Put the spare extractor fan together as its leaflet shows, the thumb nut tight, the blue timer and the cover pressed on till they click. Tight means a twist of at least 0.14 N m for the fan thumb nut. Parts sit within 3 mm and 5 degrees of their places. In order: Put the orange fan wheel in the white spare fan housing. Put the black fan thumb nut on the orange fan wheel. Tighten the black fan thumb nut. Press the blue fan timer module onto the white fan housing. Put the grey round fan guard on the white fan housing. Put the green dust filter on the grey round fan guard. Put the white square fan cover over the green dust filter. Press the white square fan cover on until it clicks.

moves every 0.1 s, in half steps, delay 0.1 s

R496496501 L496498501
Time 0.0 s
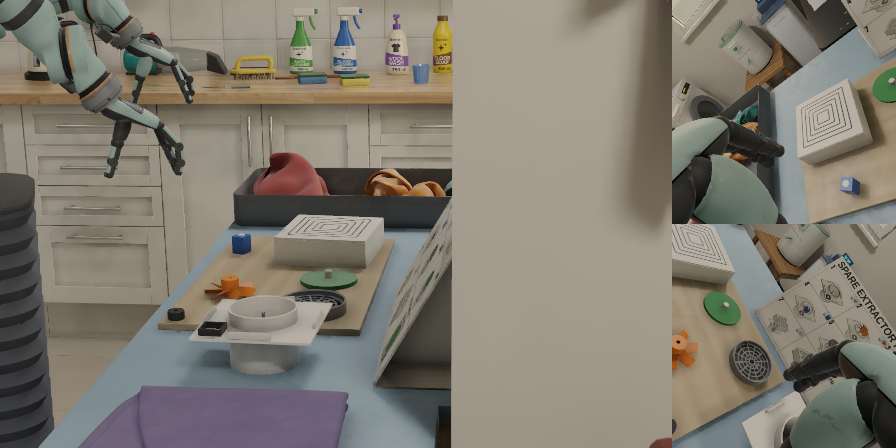C514 R426582659500600500597500525081t513490603i518589604m503590605e357486628 L420569750500600500403500475081t513510603i518411604m503410605e386516818

B502497496
B506490484
B512481469
L504498493 B518472456
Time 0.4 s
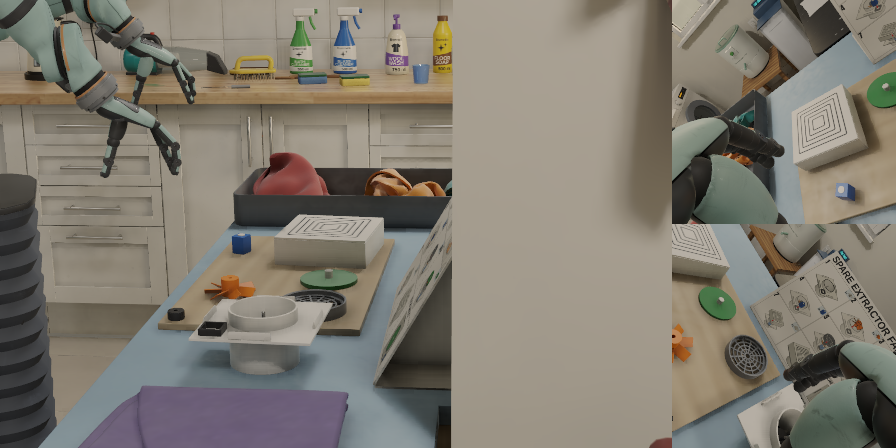C514 R424581654500600499598500522081t513490603i518589604m503590605e356486626 L422569745500600500402500478081t513510603i518411604m503410605e389517814

B522465445
B524459436
R501500496 B525455431
B526455430
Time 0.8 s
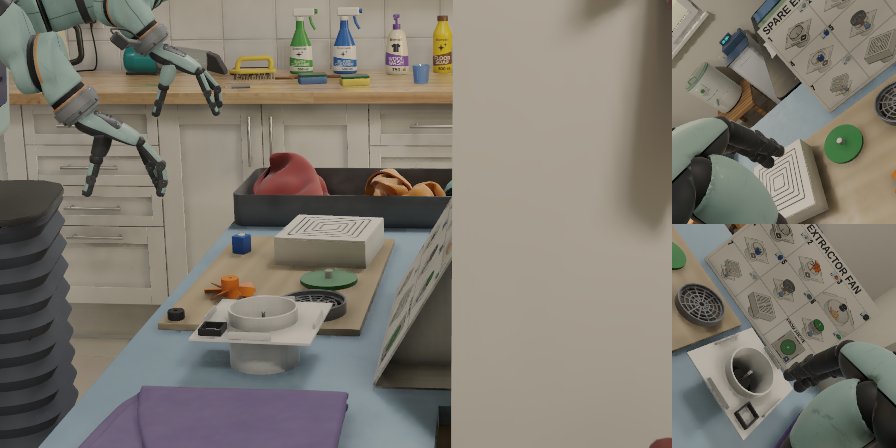C514 R423582617500600500600500501081t513490603i518589604m503590605e348486603 L438569707499600500400499499081t513510603i518411604m503410605e421516780

B525458433
B522462440
B519468450
B515476463
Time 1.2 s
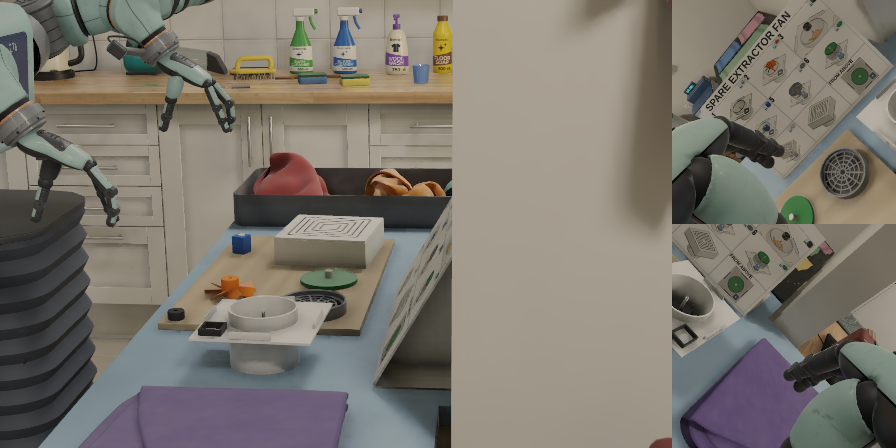C514 R414582588500600500599500485081t513490603i518589604m503590605e339486589 L444569674500600501401500515081t513510603i518411604m503410605e437516754

B509486478
hold
L497496511
hold
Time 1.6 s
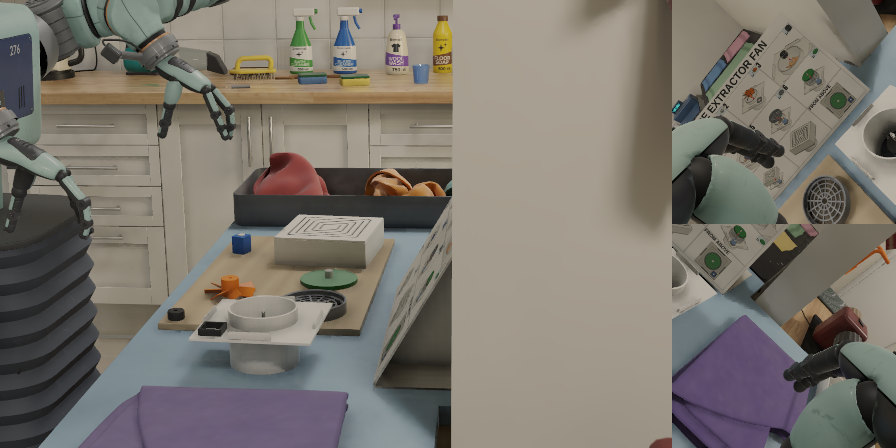C514 R410582579500600500598500479081t513490603i518589604m503590605e334486583 L445569663500600500402500521081t513510603i518411604m503410605e445516740

hold
hold
hold
hold
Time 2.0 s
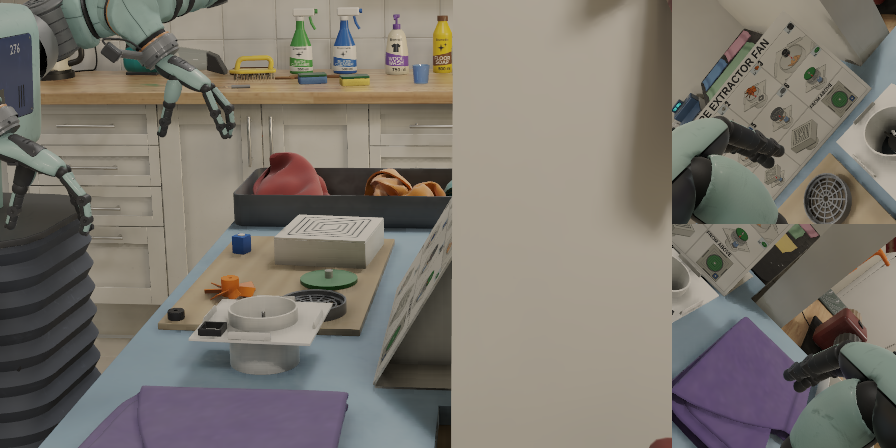C514 R410582580500600500598500479081t513490603i518589604m503590605e334486582 L444569663500600500402500521081t513510603i518411604m503410605e444516739

hold
hold
R497498505 L497498505
R499508502e503512497 L499508502e497492497
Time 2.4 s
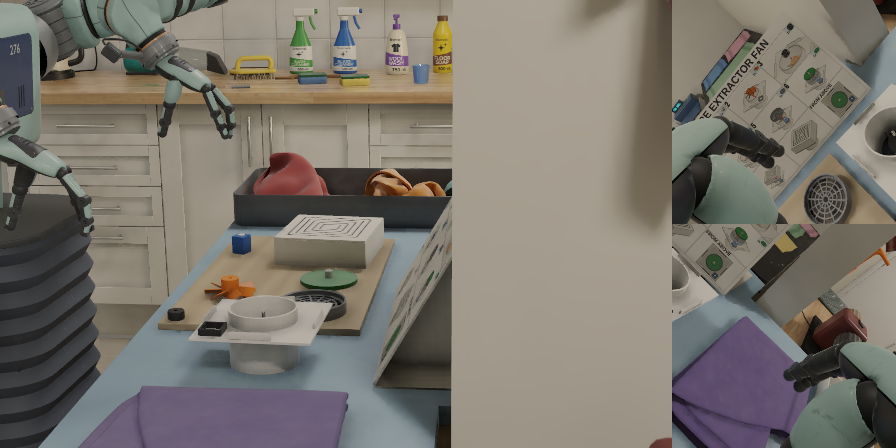C514 R410582580500600500598500479081t513490603i518589604m503590605e334486582 L444569664500600500402500521081t513510603i518411604m503410605e444516739

R500522500e504524499 L500522500e495488495
R500534500e504536501 L500534500501500502500e496500495
R500544500501500502500e500548494 L501544502e498510492
R499550502e500558485 L501552502e501516489
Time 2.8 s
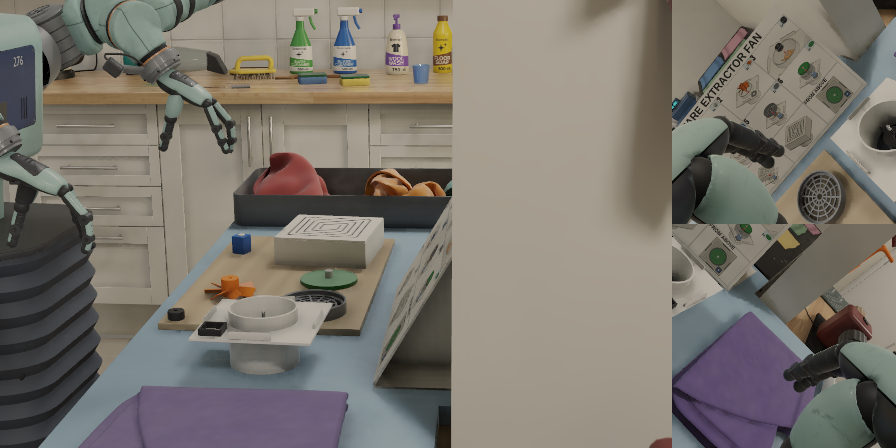C514 R410589579500600500598500479081t513490603i518589604m503590605e335491581 L445576663499600500402499521081t513510603i518411604m503410605e444516739

R499542504e501546496 L499542502e502518491
R499538504e504540501 L497536503e502520493
R497538503e505540503 L497538505e504524493
R497536503e504540505 L499538502e504524493
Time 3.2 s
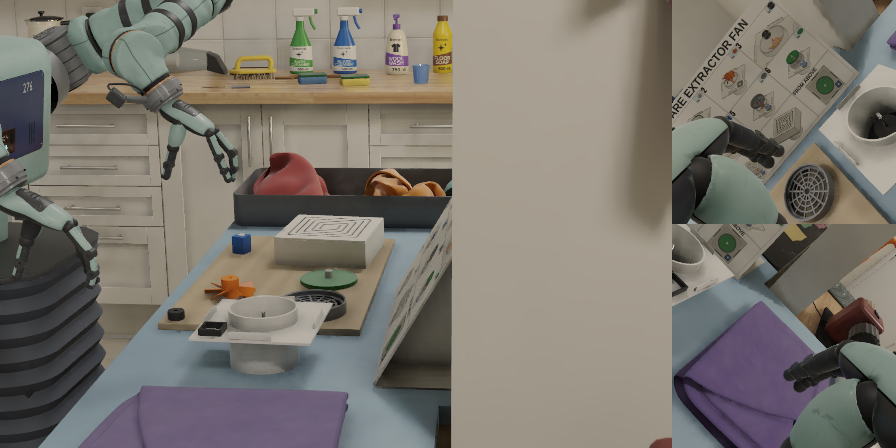C514 R410599580499600501598501479081t513490603i518589604m503590605e335502580 L445587663499600500402499521081t513510603i518411604m503410605e444520737

R499536502e507538509 L499536502e504524491
R501536502e511534509 L499536502e504526493
R502544501501500502500e517538501 L499536502e504524491
R502552501501500504500e524544495 L499534502e504522491
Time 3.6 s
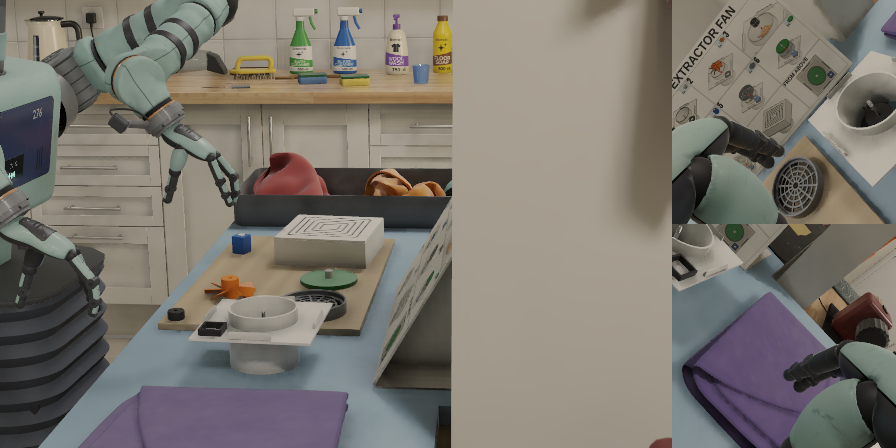C514 R410608579499600500598501479081t513490603i518589604m503590605e336511582 L445596663499600500402499521081t513510603i518411604m503410605e445525735

R504554501500500506500e528544494 L499534502e502522491
R506554500500500506500e532544495 L496532501e499518490
R504548501502500506500e531536506 L494526502e495514491
R501530502e526520518 L495514504e490504494
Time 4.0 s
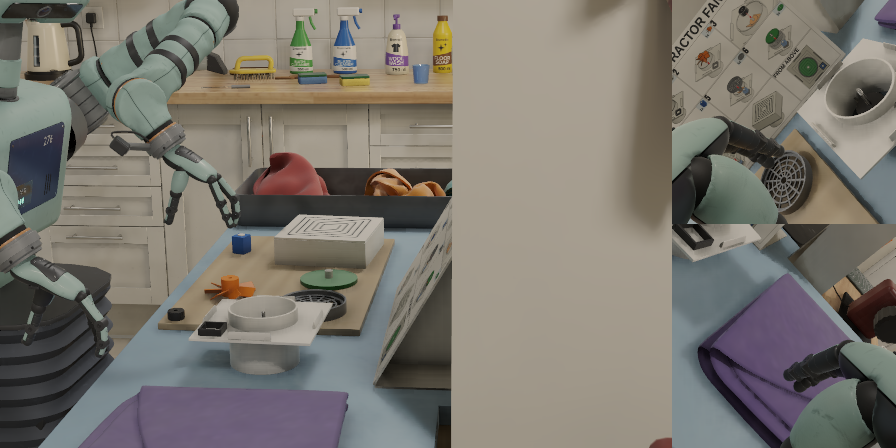C514 R412621579494600501598506479081t513490603i518589604m503590605e341520581 L445604663499600500402499521081t513510603i518411604m503410605e445529733

Re514506513 L495500504499500498500e489492497
R497498503 Le493492498
L497496503
hold
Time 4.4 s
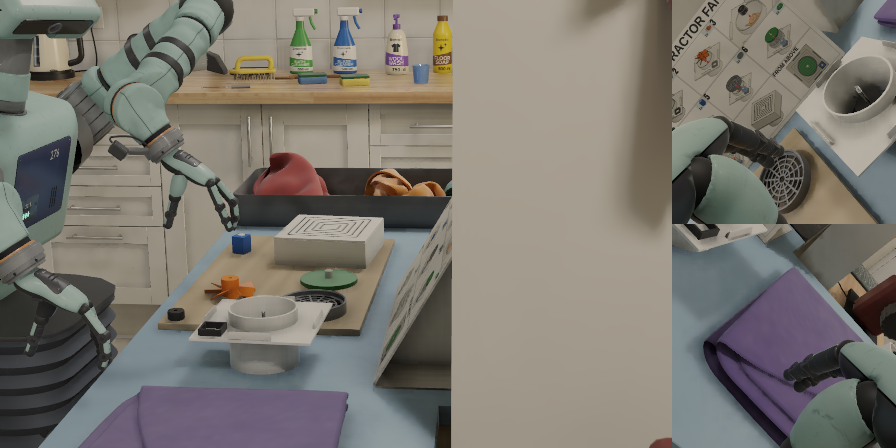C514 R412624579494600501598507479081t513490603i518589604m503590605e344522584 L444604664500600500402500521081t513510603i518411604m503410605e443528732

hold
R517484510499488498500t500503501i500497501m500497500e511494503 L506502523500510500500t500497501i500503501m500503500
R535468519499474496500t500509501i500491501m500491500e514492506 L509504545500520500500t500492501i500509501m500509500
R544466523498466492500t500512501i500489501m500488500e499514482 L509514556501528502500t500493501i500507501m500501500
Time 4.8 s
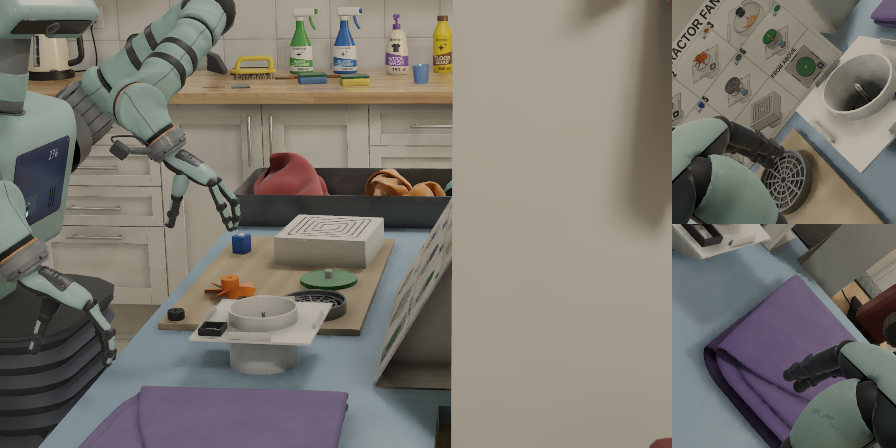C514 R416621581495600501599505489081t513493604i518585605m503586605e346521585 L445605668500600500404500528081t513508604i518415605m503414605e445530739

R546474524499462490500t500512500i500488500m500488500e473556441 L511522555500534500500t500483503i500510502m500506500
R548480524501458489500t500511500i500490500m500488500 L511530555500540500500t500497500i500502500
R552482523503450489500t500511500i500489500m500488500 L511534555500546500500t500498500i500503500
R557482526503446489500t500513500i500489500m500488500 L512538559500550500500t500503499i500500499m500504500
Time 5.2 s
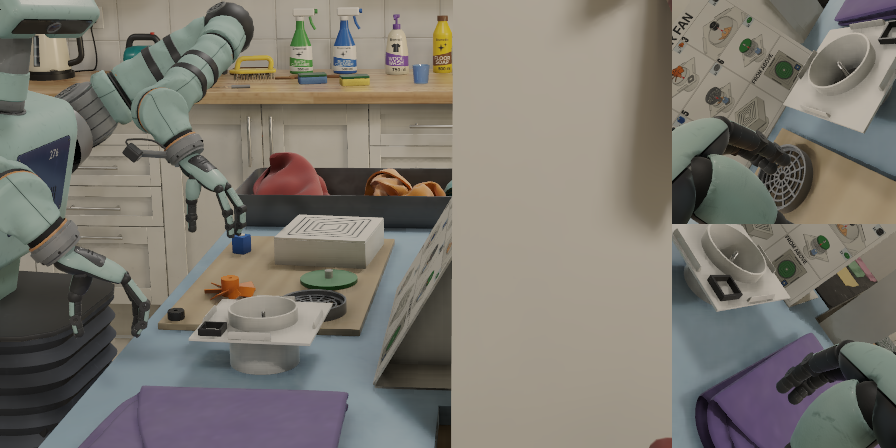C514 R425617585501600500599499516055t513505605i518573606m503573605e341531575 L448610678500600500414500552064t513497606i518422606m503419605e450538754

R559484531503444487500t500512500i500489500m500488500 L513542561500552500500t500501500i500499500m500502500
R561488533504444486500t500511500i500489500m500489500 L513544561501552502500t500483500i500510501m500507500
R565492532507444488500t500503500i500494500m500495500 L513550561501550502500t500499499i500501499m500501500
R562498528507450490500t500503500i500496500m500496500 L511550555500544500500t500491500i500506500m500504500
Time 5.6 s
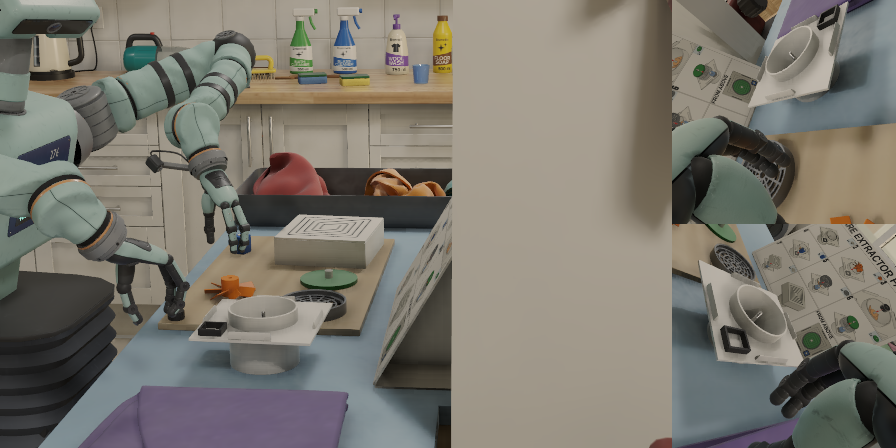C514 R441614593510599508579488560027t513519605i518558606m503558605e351554559 L451622693499600500445499583052t513491606i518427606m503424605e447556783

R552508523504464493500t500502499i500497499 L507546542500532500500t500508499i500495499m500498500
R536512517503478495500t501512497i500491498m500495499 L505534526500520500500
R515506508501490498500t500501500i500499500m500499500 L502516514500510500500
R501500502t501509498i500495499m500497499 L497502505
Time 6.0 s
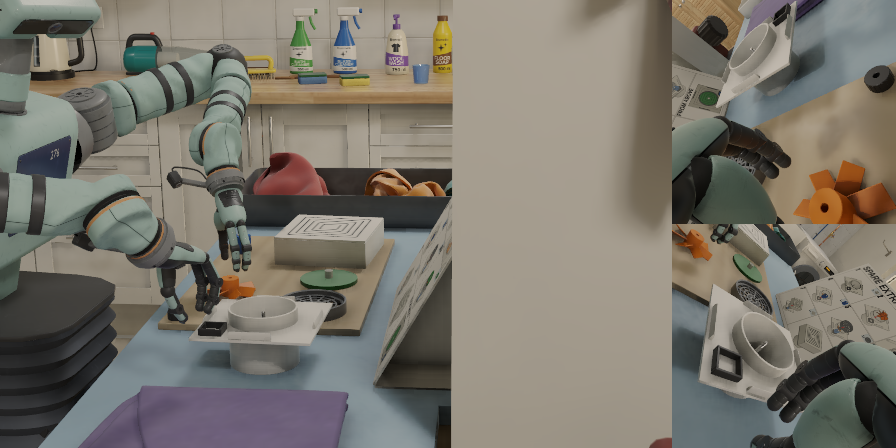C514 R450616596511599513566483573017t513525603i518553604m503555605e361563556 L453629699500600500459500591061t513497605i518424606m503423605e443560790

Rt499496501i500504501m500502500
hold
hold
hold
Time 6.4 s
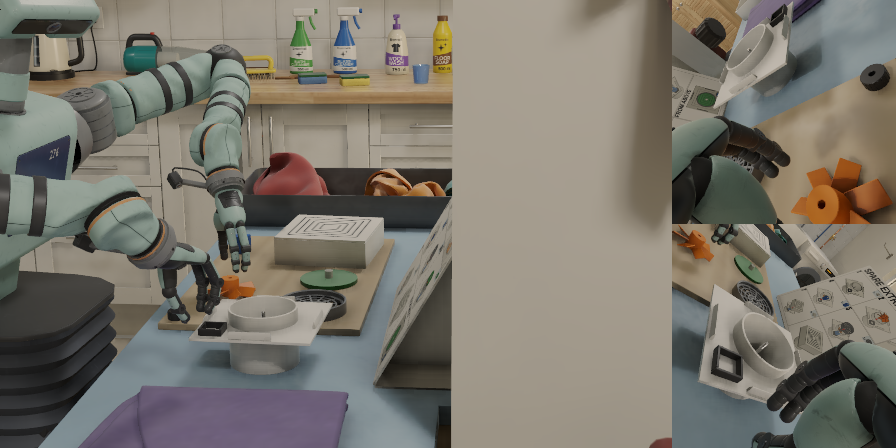C514 R450616596511599512566483573020t513523604i518555605m503556605e361564556 L453629699500600500460500592063t513498605i518423605m503422605e443561790

R498496501
L498496501
hold
hold
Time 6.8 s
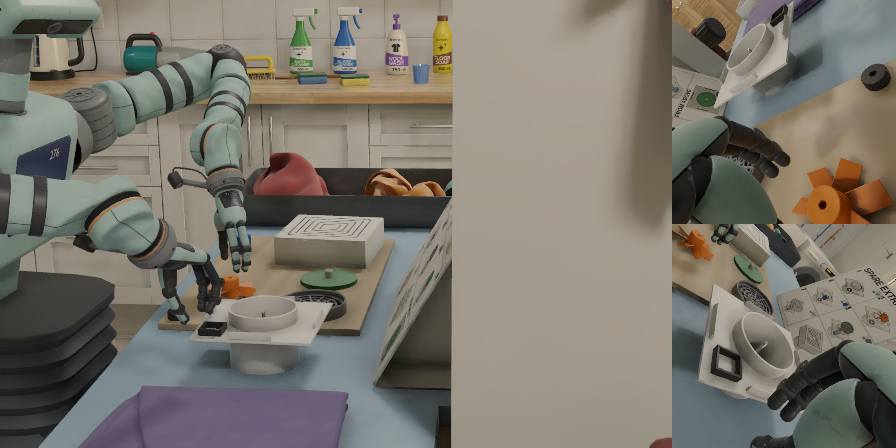C514 R450616596511599512566483573022t512522604i518556605m503557605e361564556 L453629699500600500460500592063t513499605i518423605m503422605e443561790

L496520501t500499500i500501500m500502500
L494540502t500493500i500507500m500507500
L496538501499500498500t500489500i500511500m500512500
L497526503t500489500i500511500m500512500
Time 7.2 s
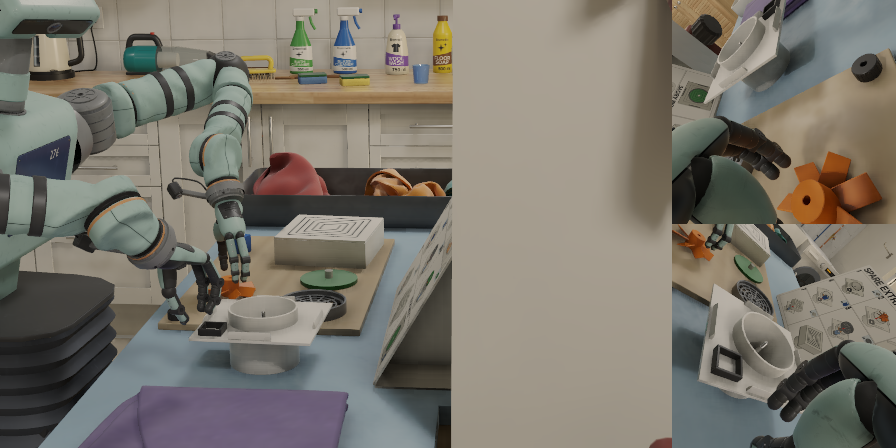C514 R450616596511599512566483573022t512522604i518556605m503557605e361564556 L452635699500600500460500592056t513495605i518426606m503426605e444564790

L496512501t500490500i500511500m500512500
L498502501t500490500i500512500m500512500
Lt500490500i500506500m500505500
Lt500497500i500505500m500505500
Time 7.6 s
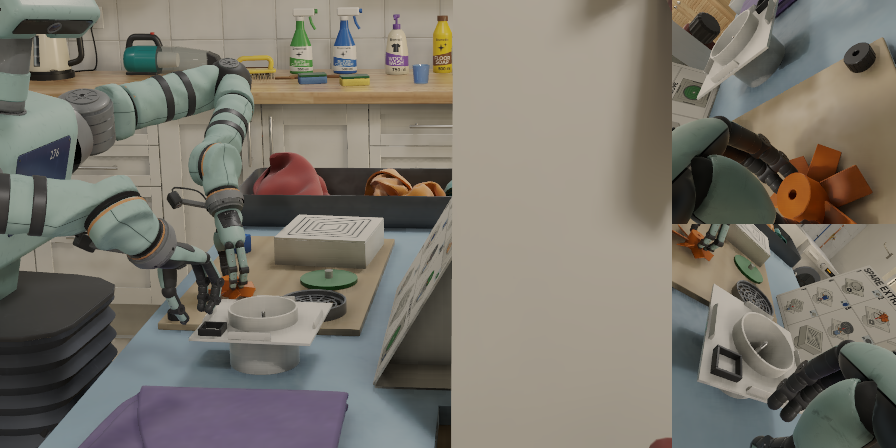C514 R450616596511599512566483573022t512522604i518556605m503557605e361564556 L452638699500600500460500592029t513483605i518441606m503441605e445567789

Lt500501500i500502500m500501500
Lt501492498i500509498m500504499
L498492501t502480494i499514495m500506497
L500470494t502473491i499518494m500508497e502476491
L503448481t502475491i499516494
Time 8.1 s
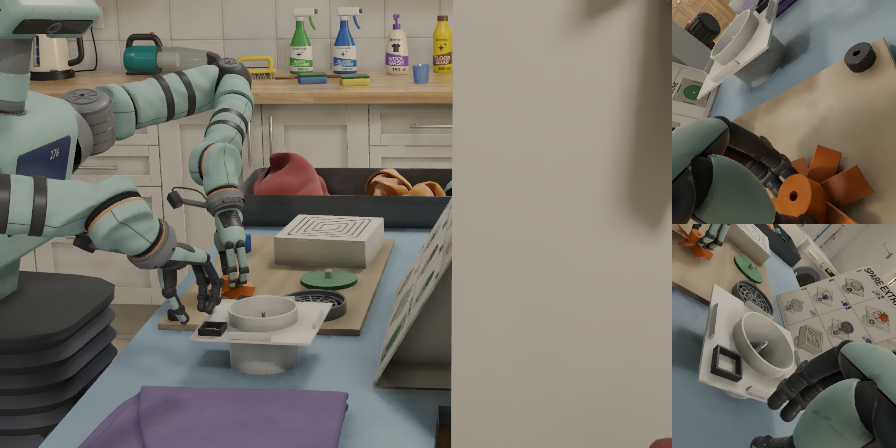C514 R450616596511599512566483573022t512522604i518556605m503557605e361564556 L452637699500600500460500592023t513480604i518444605m503445605e445567789

L510440454t502475491i499518494m500507498
L515442427t503477492m500505498
L519450414t503481494i500516495m501504499
L520456409t503488497i500511497m501501500
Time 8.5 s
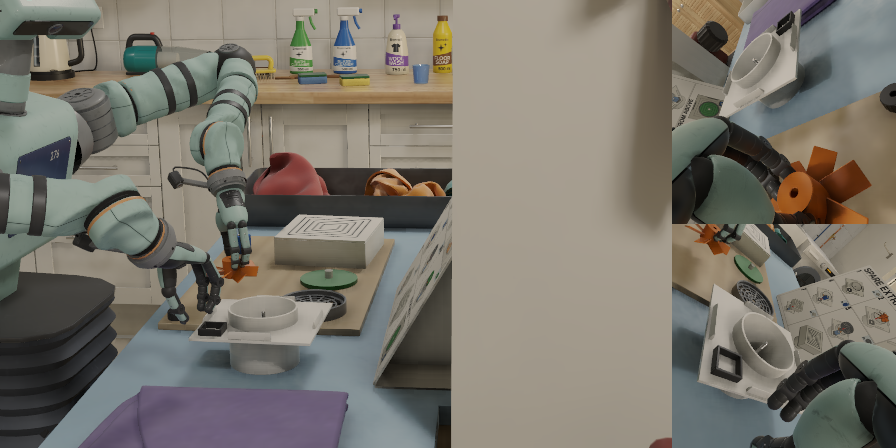C514 R450616596511599512566483573022t512522604i518556605m503557605e361564556 L455626689500600500460500592020t512478604i517443605m503447604e449559781

L522462407t502493498i500508498m501500500
L521466405t502494499
L521470405t501495499i499507499m500499500e517490406
L523474404t501494499e512494407
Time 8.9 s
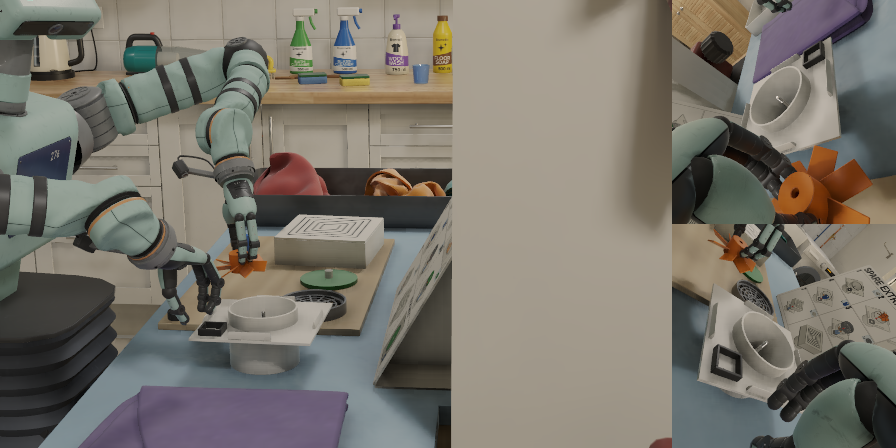C514 R450616596511599512566483573022t512522604i518556605m503557605e361564556 L460618668500600501460499592022t513479604i518443605m504447604e455554761

L523478404t501490498i500509498m500501500e507502407
L523484404t501489498e503510406
L525492404i500510497m500503499
L524500408i499509498
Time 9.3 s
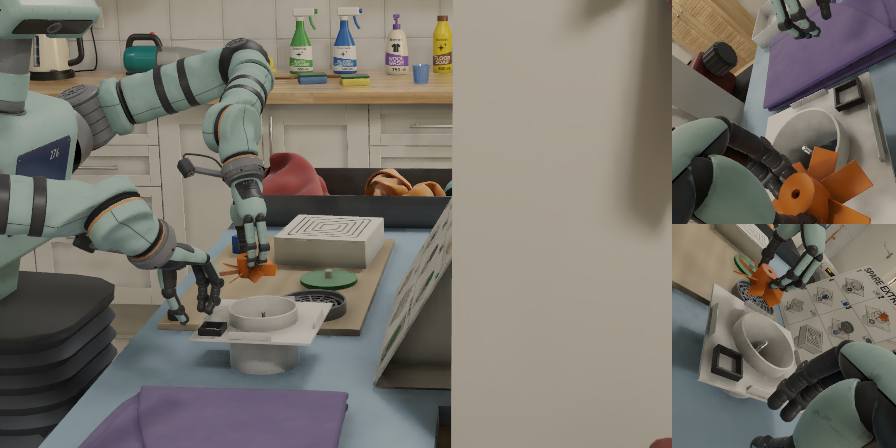C514 R450616596511599512566483573022t512522604i518556605m503557605e361564556 L466613643500600501460499592022t513479604i518443606m504446605e457554735

L517514429t502492498i499508498m500502500
L510524456t502493498i499507498m500501500
L505518482t502494499i499506498m500500501
Lt501495499i500505499
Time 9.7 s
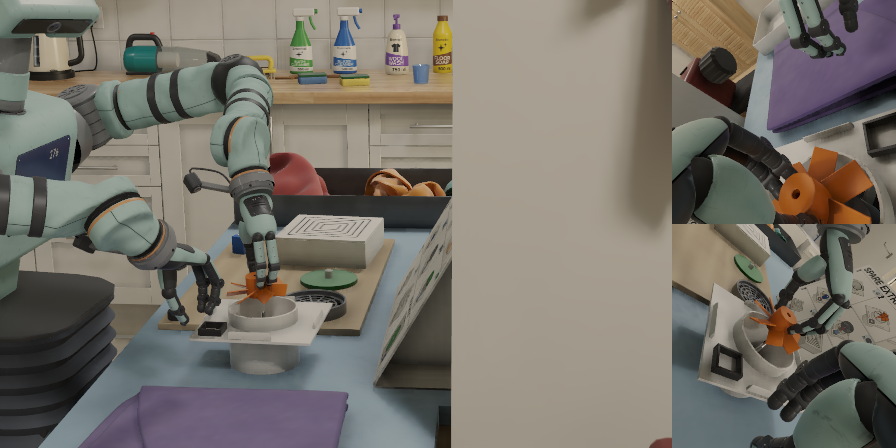C514 R450616596511599512566483573022t512522604i518556605m503557605e361564556 L469617630500600501460499592022t513480604i518444606m504447605e456559724

Lt501492499i500507499
L499498502t501490498i500508498m500501499
L501498502t500491498
L505504505496500501500t500494499i499506498
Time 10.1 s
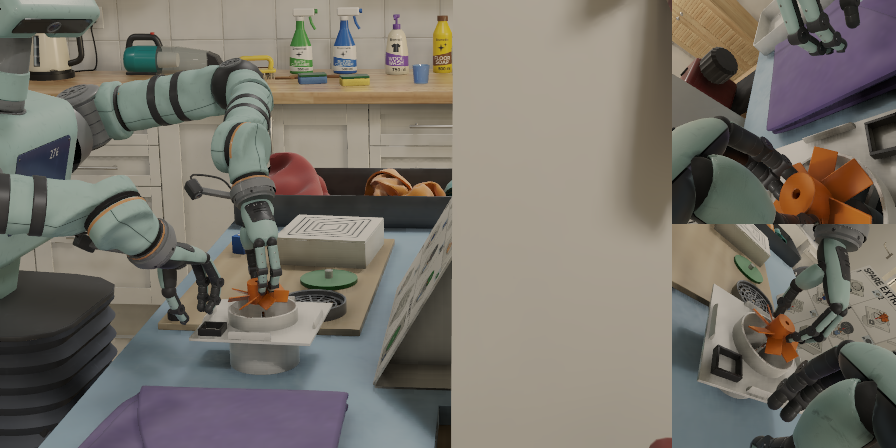C514 R450616596511599512566483573022t512522604i518556605m503557605e361564556 L470618629500600500460500592022t513480604i518443606m504447605e456560723

R499496502 L510510507493498504500t500495499i499505499m500499500
L508510506493498504500t501495499
L502510506t501493499i500506499m500501500
L497512503t501492499i500507498
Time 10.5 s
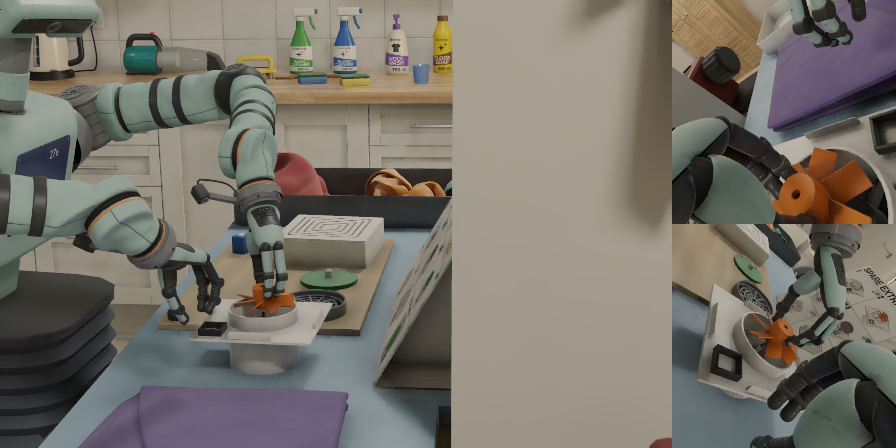C514 R450616596511599512566483573022t512522604i518556605m503557605e361564556 L472620629498600496459503591023t513480604i517443606m503446605e457563725

L496514501
L499520502t501494499
L499526504t501495499i500505499m500499500
L499528502t501496499i500504499
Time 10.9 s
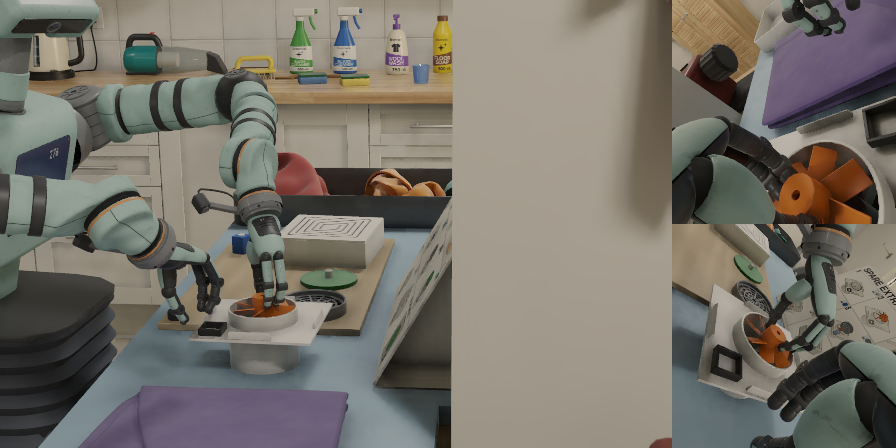C514 R450616596511599512566483573022t512522604i518556605m503557605e361564556 L471624629498600496459503591022t513480605i518444606m503447605e457565725

L499530502t501496499
L499526502t500497499i499503499
L499516502t500494499i499505499m500501500
L499506502t500489498i499507498m500502499
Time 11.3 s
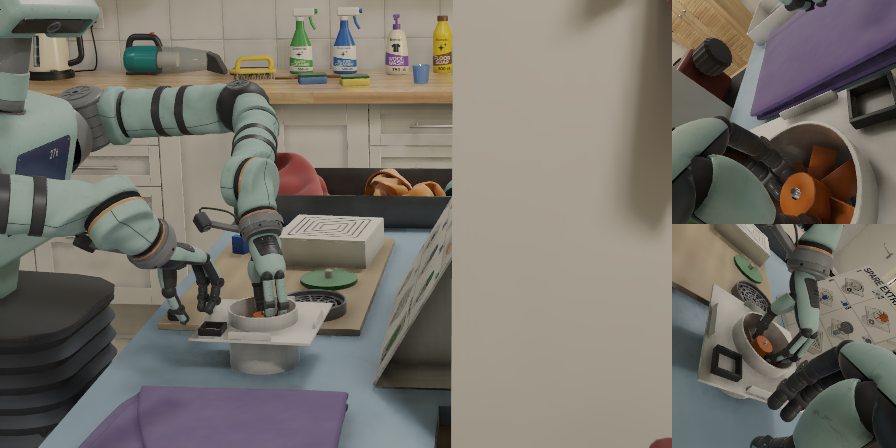C514 R450616596511599512566483573022t512522604i518556605m503557605e361564556 L471631629498600496459503591024t514481605i518444606m503446605e457569724

L499500502t501485497i500510498m500504499
Lt501484496i500511497
L499498502t501486497
Lt500491498i499508498m500501500
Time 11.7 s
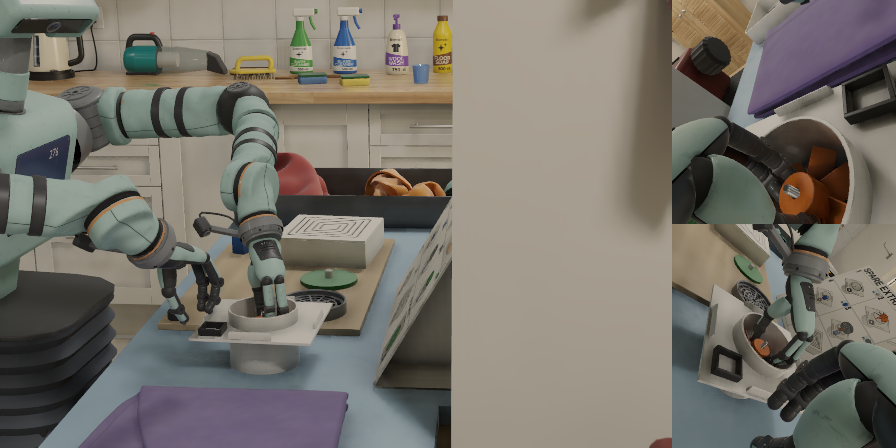C514 R450616596511599512566483573022t512522604i518556605m503557605e361564556 L471632630498600496459503591021t513480604i518444606m503448604e457570724

L499490502t500497500i500502500m500500499
L499478502t500501500i500499500m500499500
L499454502t500501500i500499500m500498500e498472499
L495434505t500502500i500498500m500497501
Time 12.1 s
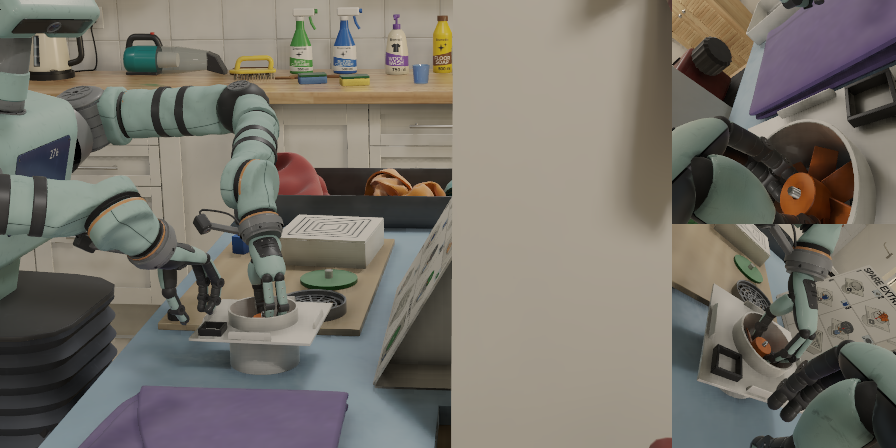C514 R450616596511599512566483573022t512522604i518556605m503557605e361564556 L471630629498600496459503591023t513481605i518443606m503447604e457569725

L481426520t500502500i500498500m500497500
L461428540502502499500t500505499i500494499m500492500
L442456560t500510499i500489499m500487500
L427486574502500499500t500514500i500485500m500483501
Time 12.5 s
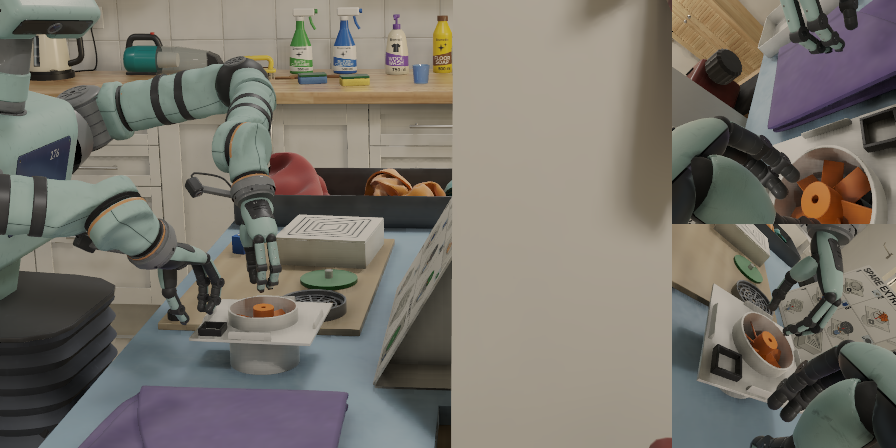C514 R450616596511599512566483573022t512522604i518556605m503557605e361564556 L468616634499600496460503591029t513483605i518440606m503443605e457558730

L423506580t500510500m500487500
L423520580504502501500m500492500
L425528579504502501500
L426534577
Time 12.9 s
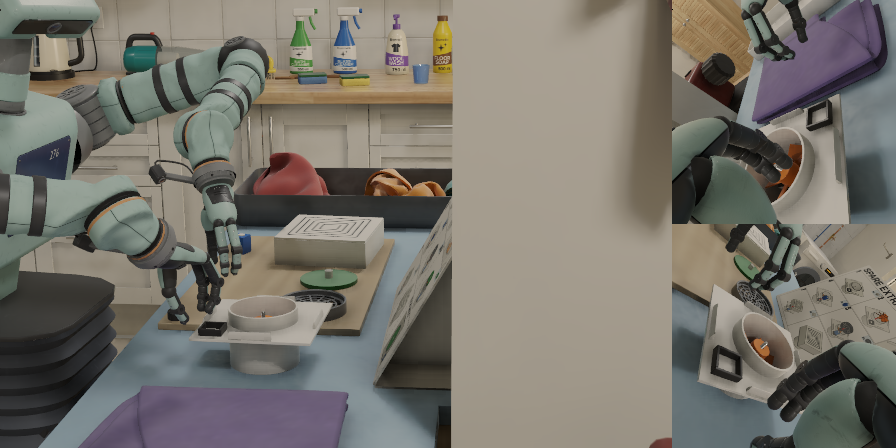C514 R450616596511599512566483573022t512522604i518556605m503557605e361564556 L452616650500600497460502592057t513495604i518426606m503427605e457552743

L428544576504500499500
L433550571
L448552552
L467548532
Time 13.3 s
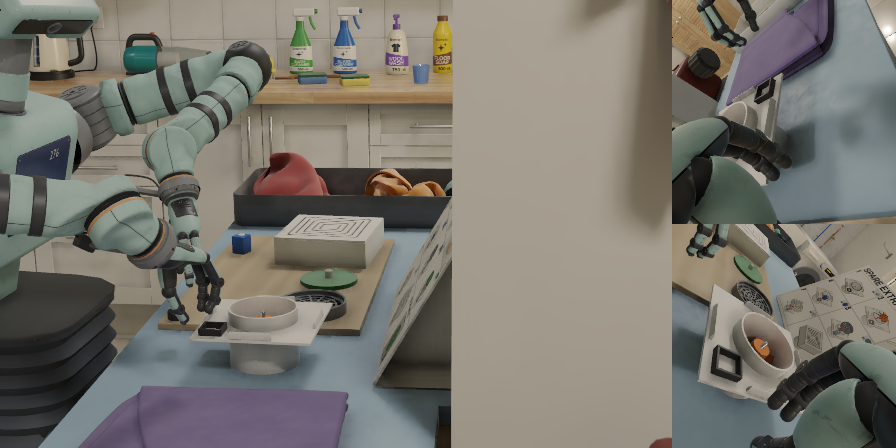C514 R450616596511599512566483573022t512522604i518556605m503557605e361564556 L437626666501600499460502592058t513496604i518425606m503426605e458556751

L483528515
L493508506
hold
hold
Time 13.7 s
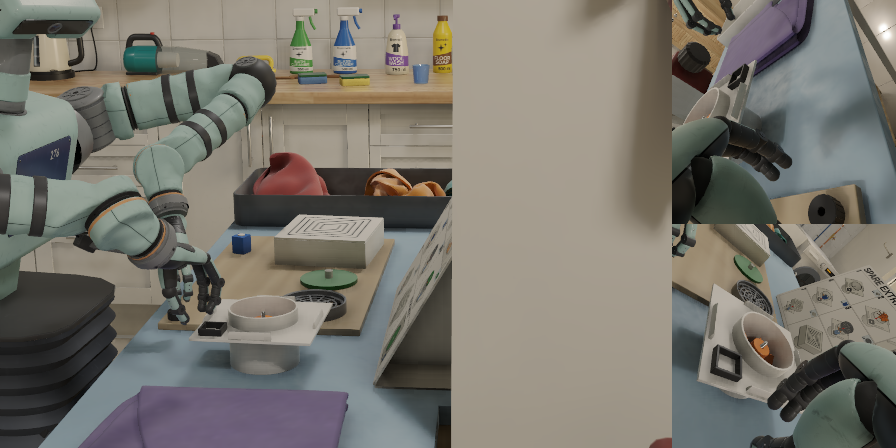C514 R450616596511599512566483573022t512522604i518556605m503557605e361564556 L433633670501600499460501592058t513496604i518425606m503426605e459562752

hold
hold
R499496502
R497496505
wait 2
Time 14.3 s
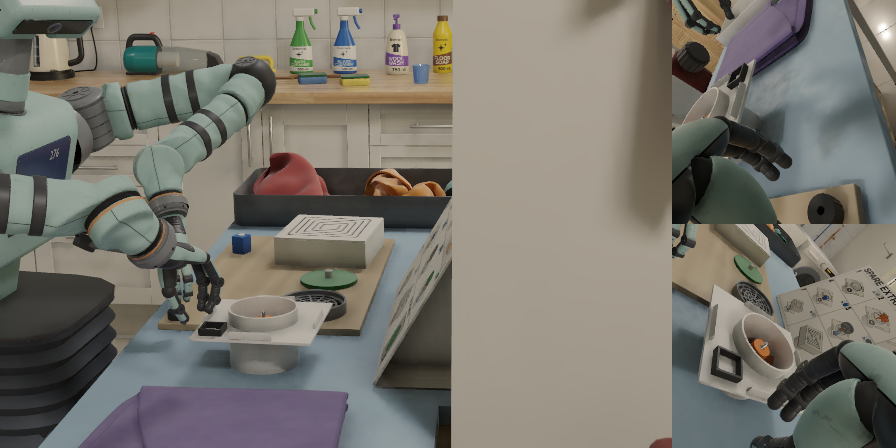C514 R450616597511599512566483573022t512522604i518556605m503557605e361564556 L433633670501600500460501592058t513496604i518425606m503426605e459562752

hold
L497520503500502500500t500493500i499503499m500506500
L497540505502502501500t500487500i499509499m500511500e504534493
L499538504t500487500i500510499m500512500e505530495
L499526502t500488500i500512500m500512500e503524497
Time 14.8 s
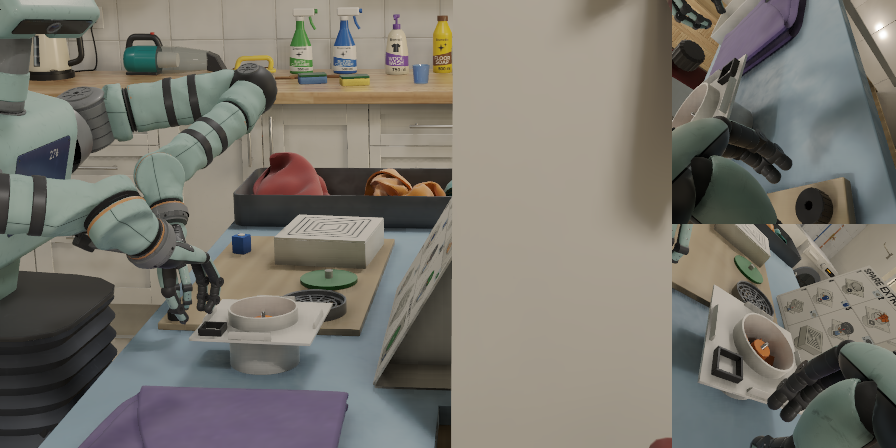C514 R450616597511599512566483573022t512522604i518556605m503557605e361564556 L432637670500600500461500592048t513491604i518429605m503431605e460566751

L498512501t500490500i500512500m500512500
Lt500492500i500511500m500505500
L499498502t500498500i500504500m500505500
Lt500501500i500499500m500501500
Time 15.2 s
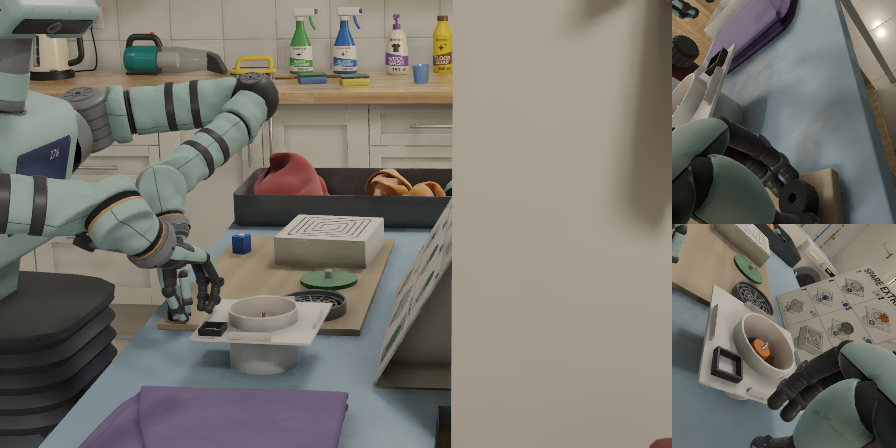C514 R450616597511599512566483573022t512522604i518556605m503557605e361564556 L432641670500600501461499592022t513478605i518443605m503444605e460569750

Lt501491498i500505499m500504499
Lt502480493i500512496m500506497
Lt501482495
Lt501485495i499509497e502532514
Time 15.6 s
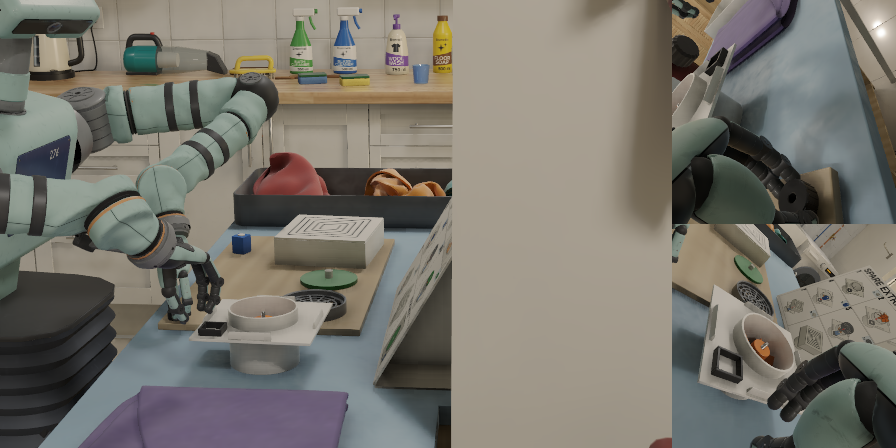C514 R450616597511599512566483573022t512522604i518556605m503557605e361564556 L432641670500600501461499592019t513477604i518444605m503445605e460569750

Lt501485495i499510497m501506498e501564527
R499496502 Lt501484494e497578528
Lt501483494e492580525
L498488501498498501500t502481493i499512496m500507497e492560517
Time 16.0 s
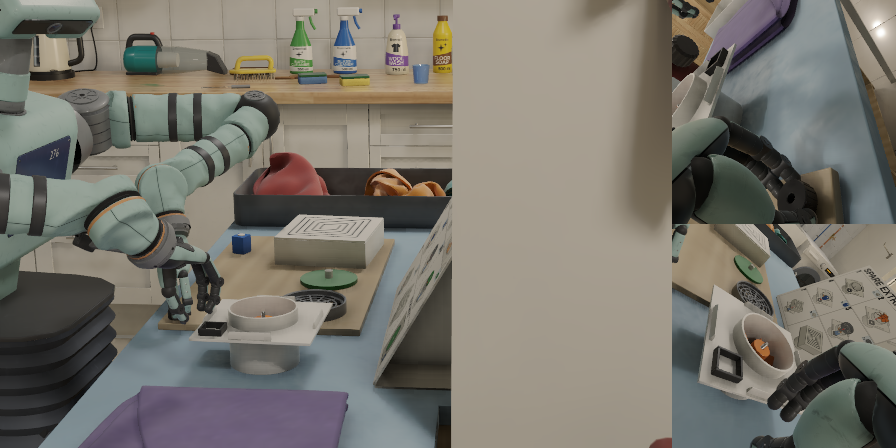C514 R450616597511599512566483573022t512522604i518556605m503557605e361564556 L433641670500600501461499592018t513476604i518445605m503445605e460580755

L501460498498490501500t502478492i499514495m500509497e498508501
L509438489499478498500
L525430470499460498500t502476491i499516494m501511496
L538436456500446500500i499516495
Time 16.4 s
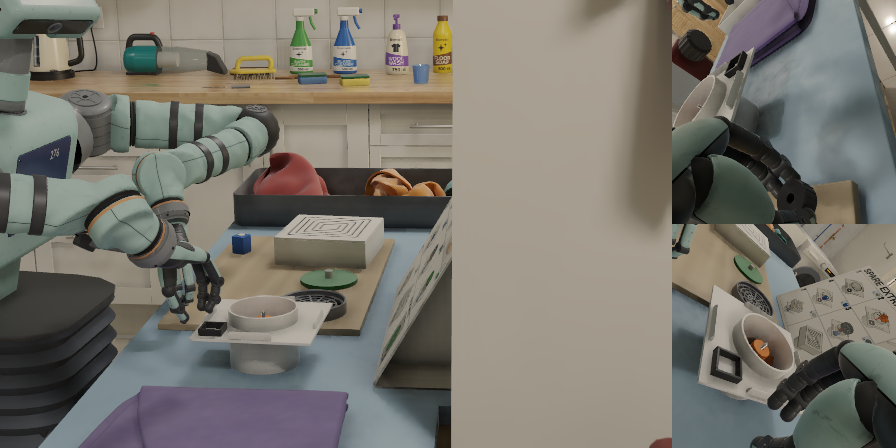C514 R450616597511599512566483573022t512522604i518556605m503557605e361564556 L434634669500600500453500588018t513476604i518445605m503445605e460583754

L544450450500442500500
L546462450500440500500
L545470452500440500500
L545476454499440498500t502478492i500514495m500509497
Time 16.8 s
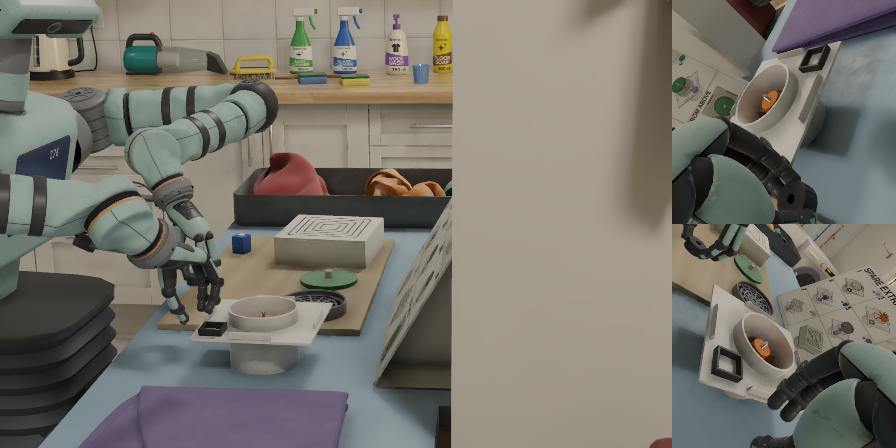C514 R450616596511599512566483573022t512522604i518556605m503557605e361564556 L443623658499600500421499561018t513476604i517446605m504446605e460570738

L545480452499440498500t502479492i500513495m500508497
L544484450499440498500t502480493i499512496
L548488449499440498500t502481494i499511496
L551490446500442500500
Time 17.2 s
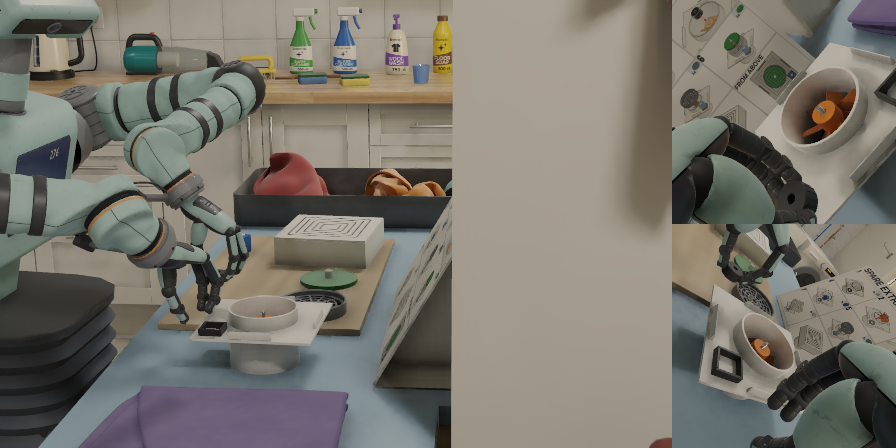C514 R450616596511599512566483573022t512522604i518556605m503557605e361564556 L454619647499600500402499519018t513476604i518446605m503446605e455560721

L557494443500442500500
L555502443499446498500
L545510452499460496500t502482494m501507498
L533514468499476496500e468546447
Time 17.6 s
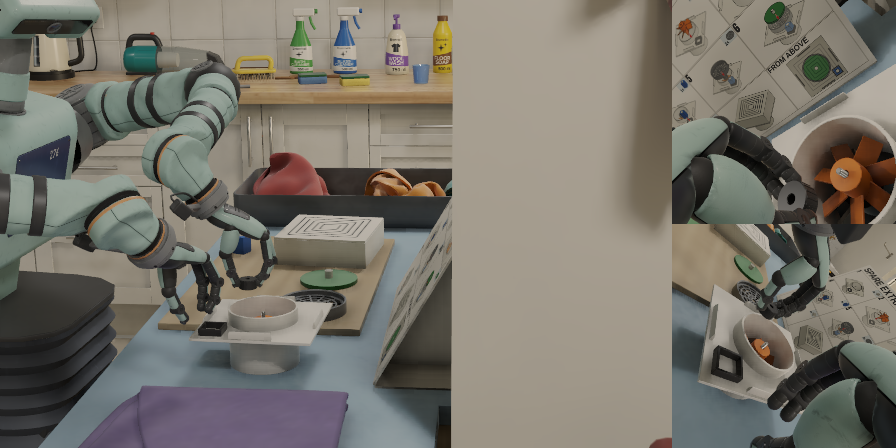C514 R450616596511599512566483573022t512522604i518556605m503557605e361564556 L466619634498600501403498475018t513476604i518446605m503446605e445559702

L515508487498490499500t502481494e489538474
L502502501498498499500m500508497e498514494
L499500504
hold
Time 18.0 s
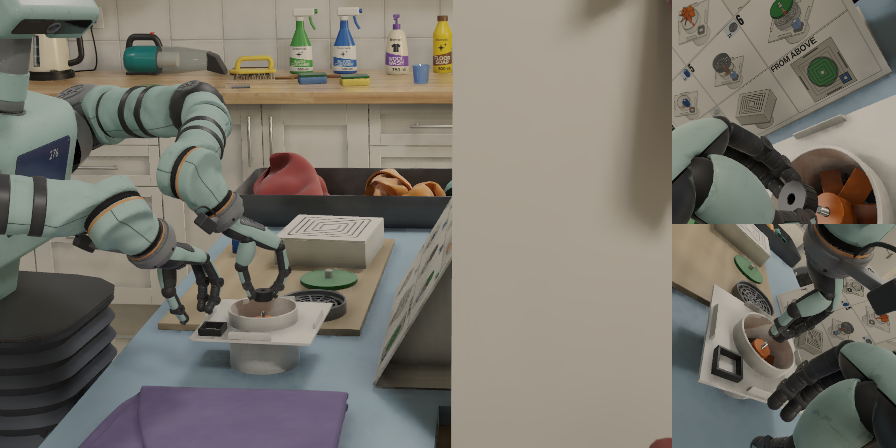C514 R450616597511599512566483573022t512522604i518556605m503557605e361564556 L470621630499600500407499464018t513476604i518446605m503446606e442565695

hold
Le502518499
Lt502482494i499510497m501507497e506534500
L499502502502500501500
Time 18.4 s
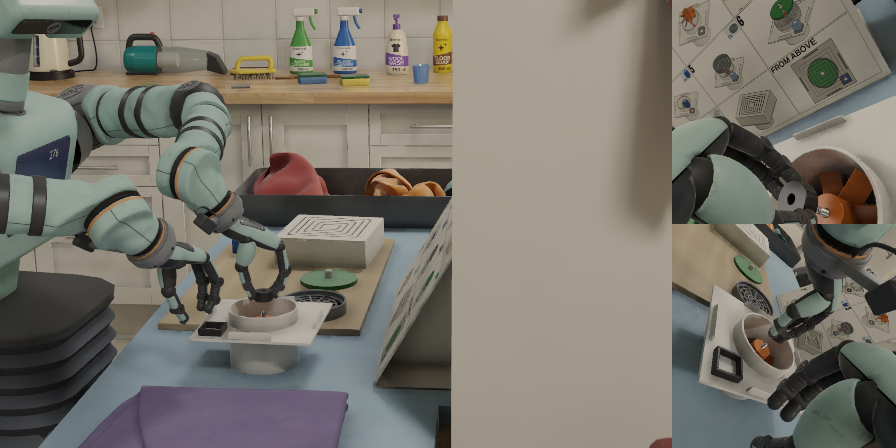C514 R450616596511599512566483573022t512522604i518556605m503557605e361564556 L470621629499600500407499464018t513476604i518446605m503446605e442566696

L498514501507500504500
L498518501507500504500
L496516501
L499514502
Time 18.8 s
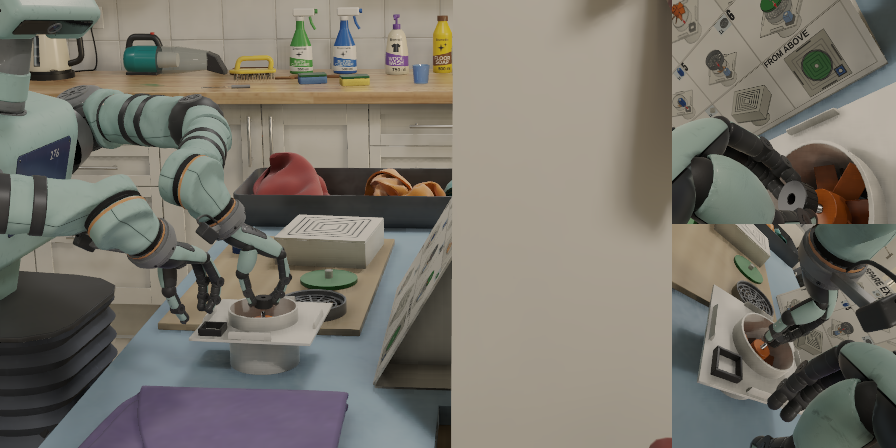C514 R450616596511599512566483573022t512522604i518556605m503557605e361564556 L470624629496600504407498464018t513476604i518445605m503446605e441571694

L499512504
L497508505
hold
Lt501481493i499511496
